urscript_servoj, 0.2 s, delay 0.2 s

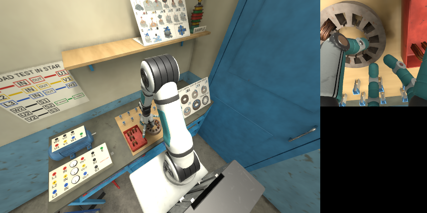R joints 6 27 127 2 26 -34, 466 -41 109, 0 1 -100, 89 45 1, 35, tips 0 -26 147, 111 -36 131, 15 21 147, -15 21 146, -113 -37 129. Torso joints 791. Base. Camera 7 143 886, 55 -37 -75, -56 -83 0
servoj([0.1092, 0.4651, 2.2200, 0.0266, 0.4520, -0.5988])
rq_move(198)
set_thumb([0.000, -0.026, 0.147])
set_index([0.111, -0.036, 0.131])
set_middle([0.015, 0.021, 0.147])
set_ring([-0.015, 0.021, 0.146])
set_little([-0.113, -0.037, 0.129])
set_torso([0.791])
set_base([0.000, 0.000, 0.0000])

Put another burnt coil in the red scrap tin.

servoj([0.3058, 0.4510, 2.2701, 0.0014, 0.4206, -1.0752])
set_index([0.112, -0.036, 0.129])
set_middle([0.016, 0.022, 0.146])
set_ring([-0.016, 0.021, 0.147])
set_little([-0.112, -0.037, 0.130])
set_base([0.000, 0.000, -0.0006])
